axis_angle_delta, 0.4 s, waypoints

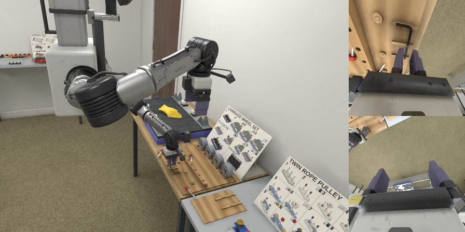R 407 -448 605, 0 0 -100, 0 -100 0, 94. L 456 -56 54, 3 0 -100, -99 -16 -3, 18. Base. Camera 145 -1124 932, 24 85 -46, 97 -24 7

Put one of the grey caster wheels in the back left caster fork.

right position: 0.0 0.0 0.0
left position: -0.1 0.0 1.9; rotation: 0.33 0.93 0.15 0.1
base: 0.0 0.0 0.0
